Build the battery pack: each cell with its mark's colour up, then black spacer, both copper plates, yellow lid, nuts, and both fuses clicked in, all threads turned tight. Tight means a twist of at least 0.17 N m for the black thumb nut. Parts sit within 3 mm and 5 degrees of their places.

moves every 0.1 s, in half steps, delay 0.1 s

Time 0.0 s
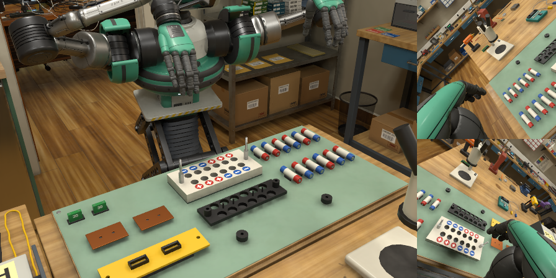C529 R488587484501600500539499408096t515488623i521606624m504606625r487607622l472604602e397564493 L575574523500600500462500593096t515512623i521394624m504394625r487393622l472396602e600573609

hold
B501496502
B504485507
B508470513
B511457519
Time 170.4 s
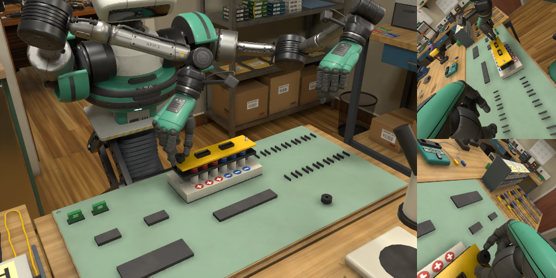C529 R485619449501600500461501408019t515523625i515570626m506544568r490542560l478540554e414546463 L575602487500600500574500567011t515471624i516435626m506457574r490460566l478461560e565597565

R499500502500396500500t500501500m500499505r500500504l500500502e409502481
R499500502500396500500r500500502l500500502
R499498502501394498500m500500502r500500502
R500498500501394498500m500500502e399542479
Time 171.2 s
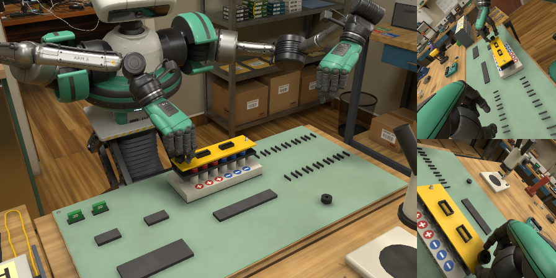C529 R485619450500600500590500457018t515524625i515570626m507543574r490541565l479540559e379559455 L575602487500600500574500567011t515471624i516435626m506457574r490460566l478461560e565597565

R502500496501408498500r500500501e487570476
R500500496500406500500e504586469
R497502496502402501500
R498502499502396501500
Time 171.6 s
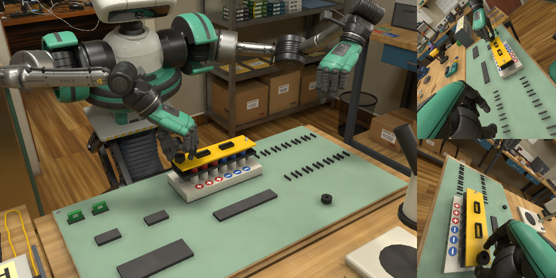C529 R485619449500600499597500523018t515524625i515570626m507543574r490540566l479539560e379574449 L575602487500600500574500567011t515471624i516435626m506457574r490460566l478461560e565597565

R501500503503394499500e566534479
R501500503502392501500
R500500500500392500500e592516490
R500500500500394500500
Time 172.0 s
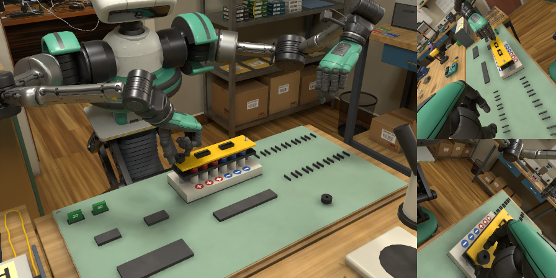C529 R485619449501600500553500585018t515524625i515570626m507543574r490540566l479539560e395580446 L575602487500600500574500567011t515471624i516435626m506457574r490460566l478461560e565597565

R500500500500418500500e584500502
R499502502499458502500
R499500502499488502500
hold
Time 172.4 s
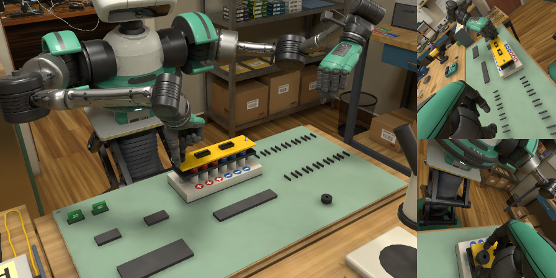C529 R485619450501600500518500598018t515524625i515570626m507543574r490540566l479539560e405581446 L576602487500600500574500567011t515471624i516435626m506457574r490460566l478461560e565597565

hold
Rt500506500i500494500
R500500500500502500500
R500500500500504500500t500505500i500493500
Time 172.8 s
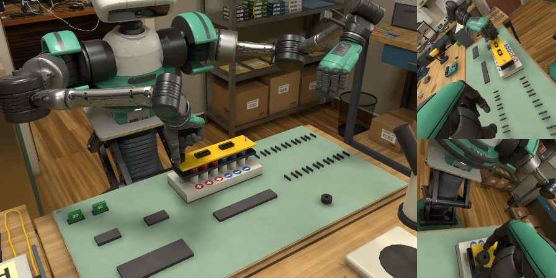C529 R486619449500600500519500598013t515527625i515566626m507543574r490540566l479539560e405581446 L576602487500600500574500567011t515471624i516435626m506457574r490460566l478461560e565597565

R498498499500506500500t500500499i501493500
R500498500498508499500t500504499i500495499
R500500500498512499500t501510498i501490497m500500498r500500498l500501498
R500500500500520500500t501516496i502485495m500500497r500500497l501500497
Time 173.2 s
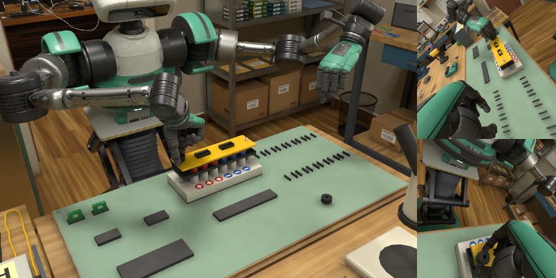C529 R486619449501600499525500597011t515528625i515564626m507543574r490540566l478539559e404581446 L576602487500600500574500567011t515471624i516435626m506457574r490460566l478461560e565597565

R498500499500532500500t502518495i503484494m500500497l501501497
R500500500500560500500t502518495i503483494m500500497r500500497l501501497e442494500
R500498500500588500500m500500497r500500497
R498498499500600500500t503518495i502484495m500500497r500500497l500500498e410480511
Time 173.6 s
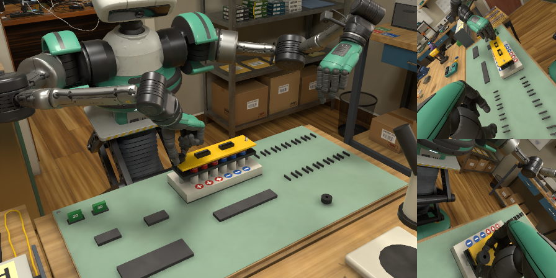C529 R486619449500600499562500579009t514529624i516562625m507544570r490540562l479540555e393580446 L576602487500600500574500567011t515471624i516435626m506457574r490460566l478461560e565597565

R498498499501602498500t504518495m500500497r500500497l500500498
R500498500501604498500
R500498500500604500500t505517495m500500497r500501497l500501498e446462522
R500498500500600500500
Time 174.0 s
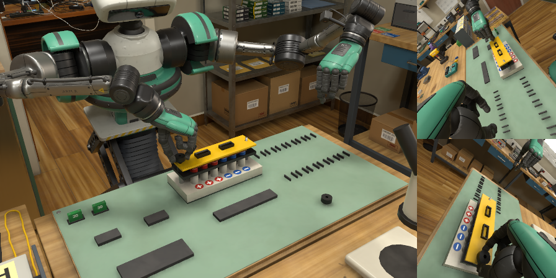C529 R485619449500600500599500516009t514530624i516563626m507544567r490541559l479540553e378574450 L575602487500600500574500567011t515471624i516435626m506457574r490460566l478461560e565597565

R500498500500596500500m500500497l500501498
R500498500500596500500r499501498e506450514
R500500500500598500500
R501500503500600500500t505517495m500501498r500501499l500501499
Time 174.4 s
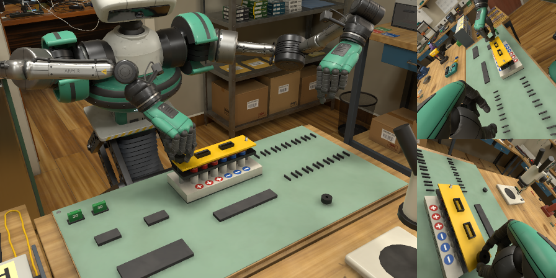C529 R485619449501600501586500449009t514530624i516563626m507544564r490542556l478541551e379564453 L575602487500600500574500567011t515471624i516435626m506457574r490460566l478461560e565597565

R500498500499602502500e572446509
R500498500499604502500
R500498500499606502500
R500500500499606502500e604468516
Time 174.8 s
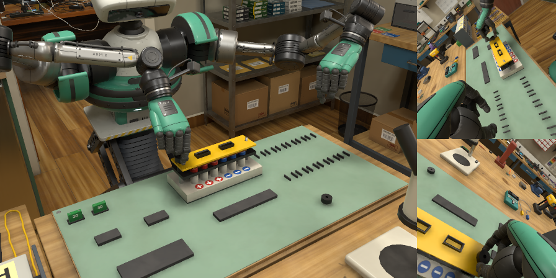C529 R485619449502600501529500404009t514529624i516563626m507545562r490542556l478542551e395555454 L575602487500600500574500567011t515471624i516435626m506457574r490460566l478461560e565597565

R500500500499604502500
R500498500501604503500e599488520
R500500500501606503500
R499500502501606503500e588492530
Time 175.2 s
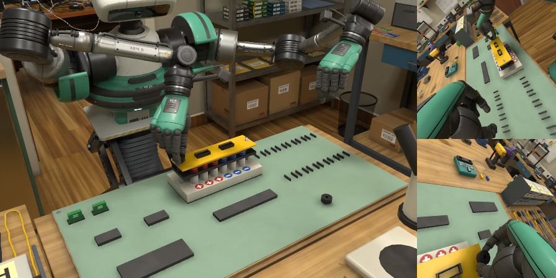C529 R485620449502600500456501410010t514529624i516563626m507545562r490542556l478542551e414552458 L575602487500600500574500567011t515471624i516435626m506457574r490460566l478461560e565597565

R499500502501604503500e580494533
R502498501501604503500
R499500502504604502500e557512520
R499500502504574502500
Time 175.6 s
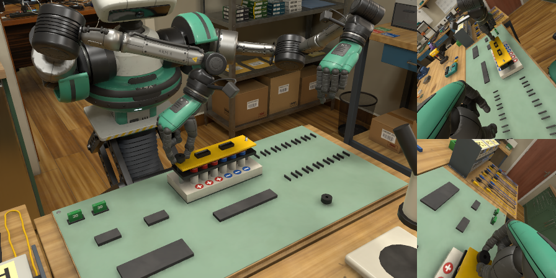C529 R485620449501600499406501465009t514529624i516563626m507545562r490542556l478542551e427552463 L576602487500600500574500567011t515471624i516435626m506457574r490460566l478461560e565597565

R502498501502534501500
Rt506517495r499501500
hold
Rt506516495i502486495
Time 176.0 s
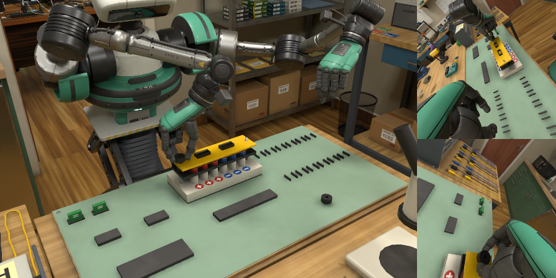C529 R485620449501600499402501479009t514529624i515563626m507545562r490543556l478542551e429553464 L575602487500600500574500567011t515471624i516435626m506457574r490460566l478461560e565597565

Rt503507498i501493498
R499500502502498501500t499500500i501500500r501499500
R499500502502492501500t499499500i500501500
R501498503502486501500t500498500i500501500
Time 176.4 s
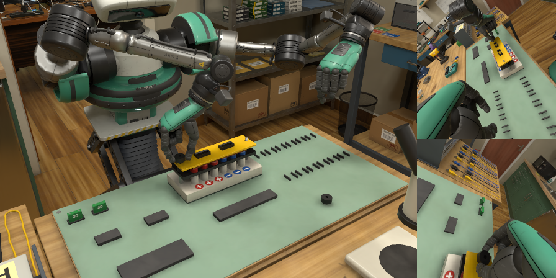C529 R485620449501600499403501477012t513527625i516565626m507545562r490542556l478542551e429552464 L576602487500600500574500567011t515471624i516435626m506457574r490460566l478461560e565597565

R501500503502458501500t500498500i499502500
R499500502502422501500t500496500i500503500e468474502
R499498502500398500500t501496500i500506499m500499505r499500503l500498503
R499498502500392500500t501498500i500504500m500499506r500499504
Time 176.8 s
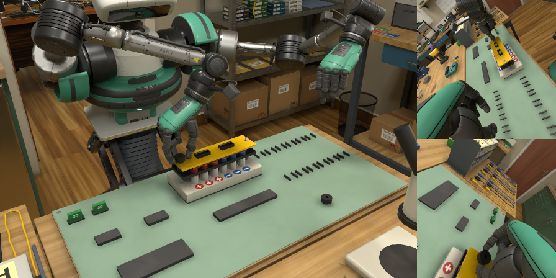C529 R485620449501600500425500434017t514524625i515568626m507544563r490542557l478542551e423548464 L576602487500600500574500567011t515471624i516435626m506457574r490460566l478461560e565597565

R500498500500390500500i500502500m500500506r500498507l501498506e424482487
R500498500500390500500m499500506l501499503
R499498502500392500500m499500506r500500504e405500480
R499498502501392498500m500500502r500500502l500500502
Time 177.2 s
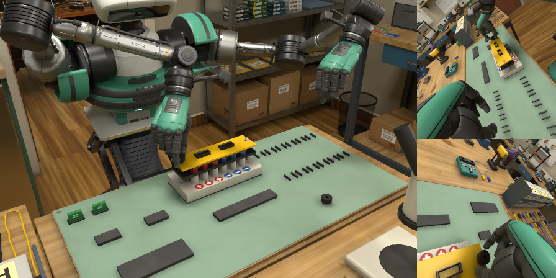C529 R485620449500600500496500400019t514523624i515571626m506543572r490540564l479540556e405546460 L576602487500600500574500567011t515471624i516435626m506457574r490460566l478461560e565597565

R500500500501392498500m500500502r500500502e394528479
R500502500500392500500
R498500499500394500500l500500502
R498498499501398498500e422552486
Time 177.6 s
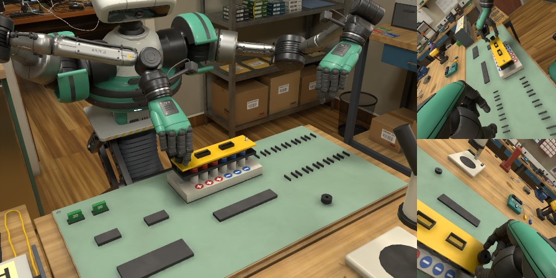C529 R486619450500600500568500427019t514523624i515571626m506543574r491540565l478539558e385555456 L575602487500600500574500567011t515471624i516435626m506457574r490460566l478461560e565597565

R498500499501402498500
R501500498501406498500
R501502498502408501500e484564479
R502500496502406501500e504586469
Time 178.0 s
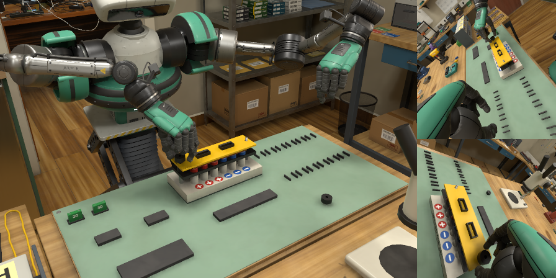C529 R486619450500600499599499488019t514523624i515571626m506543574r491540565l478539559e377566452 L575602487500600500574500567011t515471624i516435626m506457574r490460566l478461560e565597565

R499502497502404501500
R496502498503398499500
R499500502503392499500
R502500501502390501500e587522483
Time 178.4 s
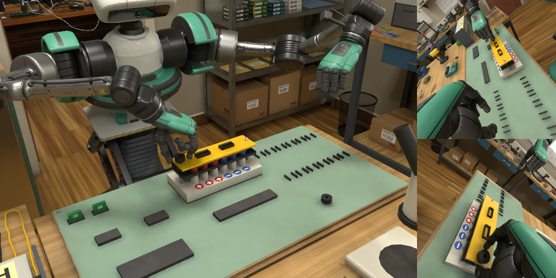C529 R485619449501600500582500557019t514523624i515571626m506543574r491540565l478539559e385579447 L575602487500600500574500567011t515471624i516435626m506457574r490460566l478461560e565597565

R502500501500390500500
R502500501500390500500e602508497
R499502502499394502500
R499498502499430502500
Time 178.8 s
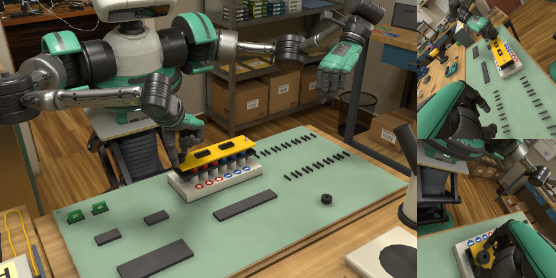C529 R485619449501600500518500598019t514523624i515571626m506543574r491540565l478539559e405581446 L576602487500600500574500567011t515471624i516435626m506457574r490460566l478461560e565597565

R500500500499472502500
R498500499499494502500
hold
hold
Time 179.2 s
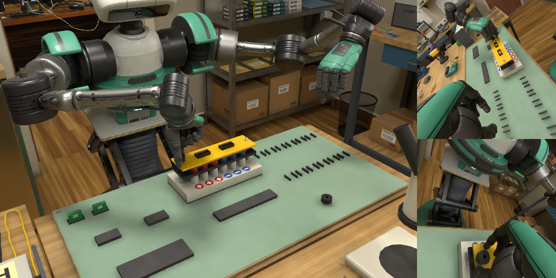C529 R485619449501600500505500600019t514523624i515571626m506543574r491540565l478539559e409582446 L575602487500600500574500567011t515471624i516435626m506457574r490460566l478461560e565597565

Rt501503500i500497500
R500500500500502500500t501506500i500494500
R500500500500504500500i500494500
R498500499500506500500t500505500i500494500
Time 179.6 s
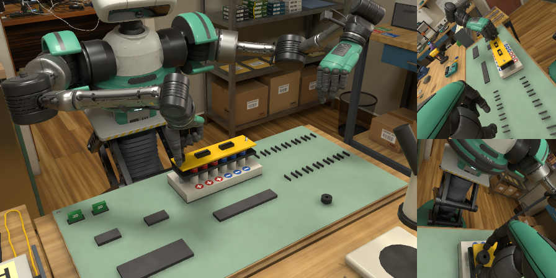C529 R486620449501600500506500600012t515528625i515566626m506543574r491540565l478539559e409582446 L576602487500600500574500567011t515471624i516435626m506457574r490460566l478461560e565597565

R498498499500508500500t500499500i500493500
R500498500500512500500t500501499i500497499
R500500500500520500500t501507498i501492497l501500499e483492498
R500500500500534500500t501513496i502487495m500500497r500500497l501500497
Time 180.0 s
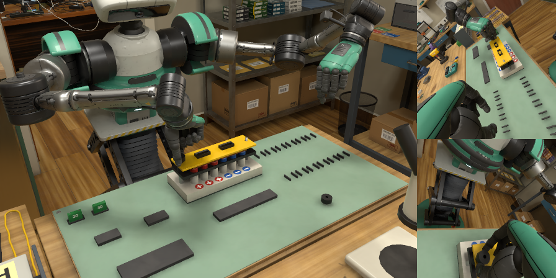C529 R485620449500600500516500599010t515528624i515563626m506543574r491540565l479539559e406581446 L576602487500600500574500567011t515471624i516435626m506457574r490460566l478461560e565597565

R500498500500562500500t502516496i503484495
R500498500500590500500m500500497r500500497e413494499
R498498499498604499500m500500497r500500497l500500498
R497498501498606499500m500500497l500500498e409478513
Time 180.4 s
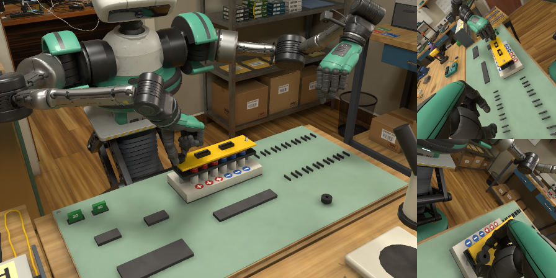C529 R486620449500600500567500574008t514530624i517563626m506544570r491540562l479540556e391580446 L575602487500600500574500567011t515471624i516435626m506457574r490460566l478461560e565597565

R500498500501606498500m500500497r499500497l500501498
R500498500501606498500m500500497r499500497l500501498
R499498502500600500500e455456522
R499498502498596499500t503515496m500500497r500501498l500501498
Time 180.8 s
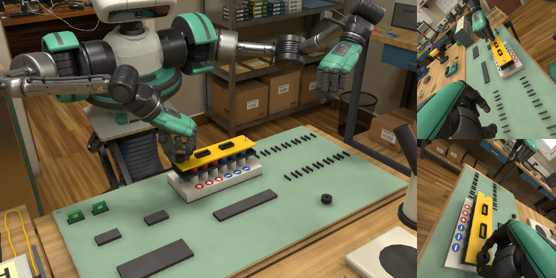C529 R485619449500600500600500508008t514530624i517563626m506544566r490540559l478541553e378573450 L575602487500600500574500567011t515471624i516435626m506457574r490460566l478461560e565597565

R499498502500594500500
R500498500500596500500
R500498500500600500500t504515496m500501498r500501499l500501499e540448509
R502498501499604502500
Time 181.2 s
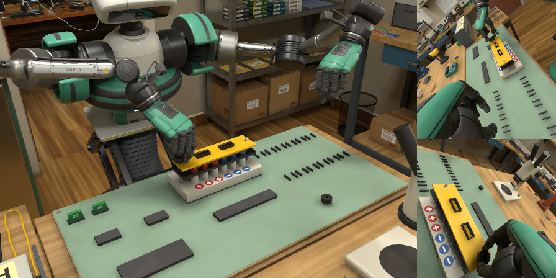C529 R485620449501600501582500443008t514530624i517563626m506544564r490541557l478542552e380563453 L575602487500600500574500567011t515471624i516435626m506457574r490460566l478461560e565597564

R502498501499606502500
R502500501497608501500t504515495r500501499e598454511
R500498500499608502500
R500498500498608504500e606470520
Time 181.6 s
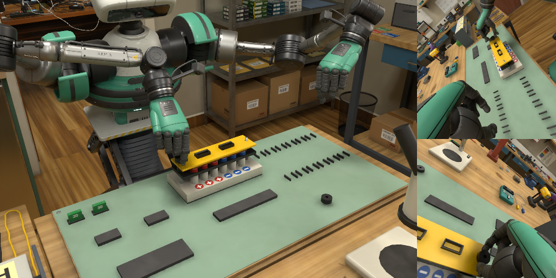C529 R485620449502600501519500402009t515530624i517562626m506545563r490542556l478542551e397554454 L575602487500600500574500567011t515471624i516435626m506457574r490460566l478461560e565597565

R502500501500608504500
R502498501499608502500e598496520
R499498502501608503500e590490529
R500500500501608503500e582492532
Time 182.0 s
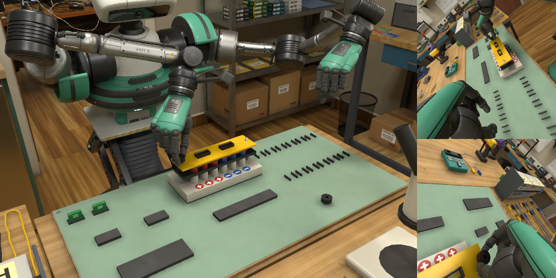C529 R485620449502600500445501417009t514529624i517562626m506545563r490542556l478542551e417552459 L575602487501600500574500567011t515471624i516435626m506457574r490460566l478461560e565597565

R502498501501608503500
R500498500501608503500t505516496i501486495r500501500e562508524
R500500500501584503500
R502498501500544500500
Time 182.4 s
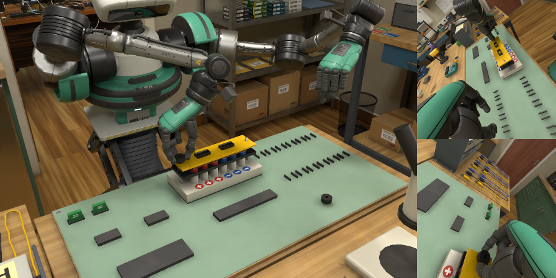C529 R485620449501600499404500474009t515530624i516563625m506545563r490543556l478542551e429553464 L576602487500600500574500567011t515471624i516435626m506457574r490460566l478461560e565597565

hold
hold
hold
R500498500502498501500t502508498i501492498
R500498500502494501500t499500500i500500501
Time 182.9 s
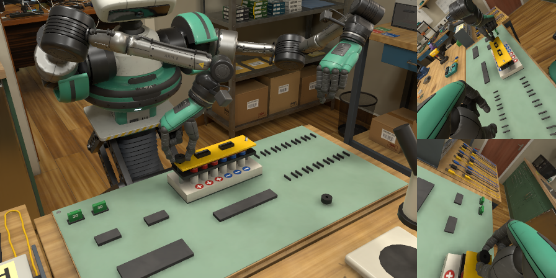C529 R485620449501600499402501479009t516530624i516563625m506545563r490543556l478542551e429553463 L575602487500600500574500567011t515471624i516435626m506457574r490460566l478461560e565597565

R500498500502490501500t500499500i500501500
R500500500502482501500t500499500i500501500
R500500500502450501500t501498500i500502499e481484502
R499498502500414500500t501497500i500503500
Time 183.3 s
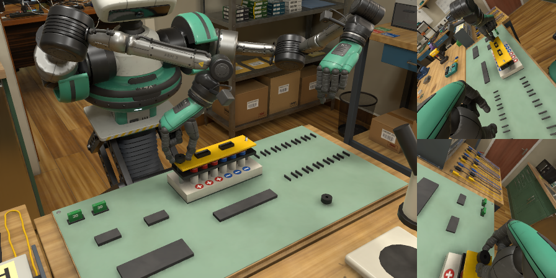C529 R485620449501600500405501468012t515528625i515565626m506545563r490543556l478542551e427552463 L576602487500600500574500567011t515471624i516435626m506457574r490460566l478461560e565597565

R499498502500396500500t500495500i500505500m500499504r500498503l501498502e447468498
R499498502500394500500t500497500i500504500m500499506r500497504l500499503
R499498502500394500500m500500506r500498506l501498505
R499498502500394500500m500500506l500499503e415494482
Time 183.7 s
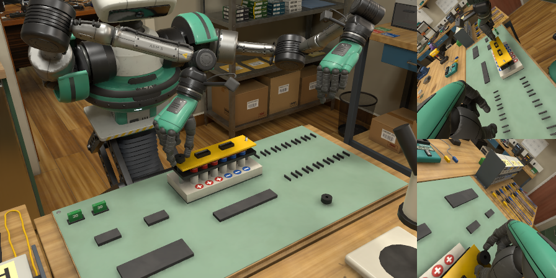C529 R485620449501600500452501412018t515524625i515570626m506544567r490540559l478541554e414547461 L575602487500600500574500567011t515471624i516435626m506457574r490460566l478461560e565597565

R500500500500394500500m500500502r500500502
R500500500500394500500m500500502r500500502l500500502e401516480
R499500502500394500500m500500502r500500502
R499498502501394498500e400540481
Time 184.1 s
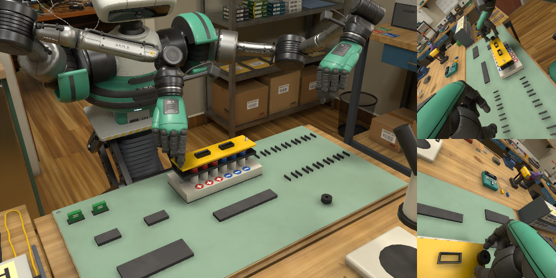C529 R486620449500600500528500404018t515524625i515570626m506544571r490540563l478540557e394550457 L576602487500600500574500567011t515471624i516435626m506457574r490460566l478461560e565597565

R498500499501394498500m500500502r500500502l500500501
R498500499501396498500m500500502l500500501
R498502499501402498500e445552488
R501500498501408498500l501499501
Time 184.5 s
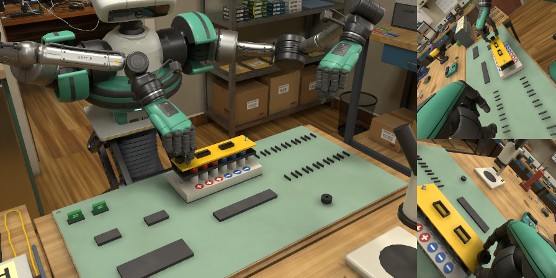C529 R485619450500600500587500450018t515524625i515570626m506543574r490540565l478540559e378560454 L575602487500600500574500567011t515471624i516435626m506457574r490460566l478461560e565597565

R502500496502410501500e487566478
R501500498502408501500e507586468
R499502497503402499500
R499500497503396499500
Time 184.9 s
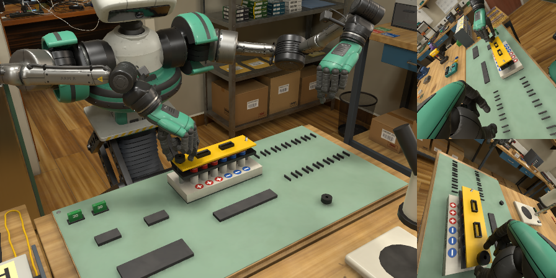C529 R486619450500600499599500514018t515524625i515570626m506543574r490540566l479539559e379575449 L576602487500600500574500567011t515471624i516435626m506457574r490460566l478461560e565597565

R500500500500394500500
R501500503500394500500e581520485
R499500502500392500500
R500498500500392500500
